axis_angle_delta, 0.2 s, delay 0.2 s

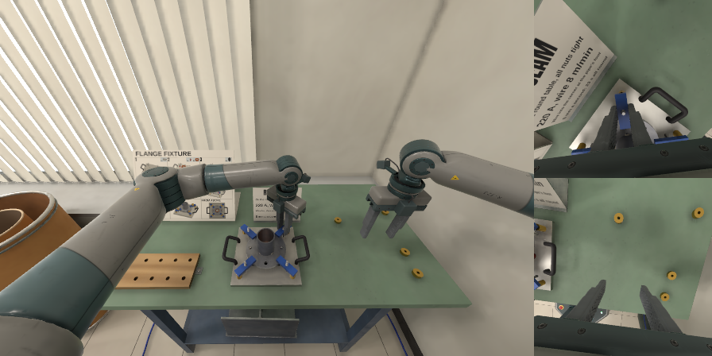R 488 -339 294, 0 0 -100, 0 -100 0, 70. L 573 -63 208, 0 0 -100, -70 -71 0, 22. Base. Head 0 35. Camera 143 -3 748, 81 0 -58, 0 -100 0

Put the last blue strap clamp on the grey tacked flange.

right position: 0.0 0.0 0.0
left position: -0.2 0.0 -0.1; rotation: 0.66 -0.69 0.31 0.2; gripper: 0.0
base: 0.0 0.0 0.0
